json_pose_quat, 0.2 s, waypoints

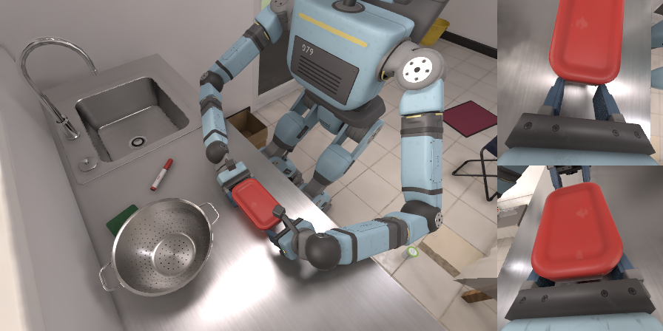R 599 171 27, 0 93 -38, 100 0 0, 79. L 600 328 48, 0 -71 -71, -100 0 0, 49. Camera 829 483 699, -37 -48 -80, -79 61 0
{"right": {"position": [0.599, 0.171, 0.027], "rotation": [0.394, -0.586, -0.587, -0.397], "gripper": 0.079}, "left": {"position": [0.600, 0.328, 0.048], "rotation": [0.271, 0.654, -0.653, 0.271], "gripper": 0.049}}

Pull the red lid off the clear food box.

{"right": {"rotation": [0.393, -0.585, -0.587, -0.397], "gripper": 0.069}, "left": {"rotation": [0.270, 0.654, -0.652, 0.271], "gripper": 0.039}}
